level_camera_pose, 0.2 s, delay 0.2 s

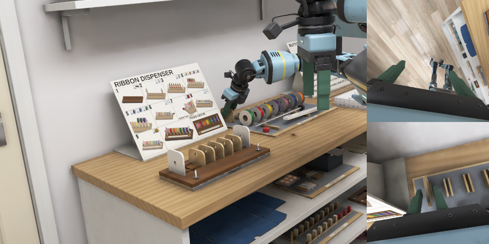R 146 472 1731, -33 87 36, 73 0 68, 28. L 239 204 815, 0 100 0, 6 0 100, 110. Base. Camera 523, -2 28 96, 100 8 0
R536618683467587536573500568028 L560551454500600500506500600110 B500500500

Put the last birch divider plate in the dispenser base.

R537618683466587536573500568000
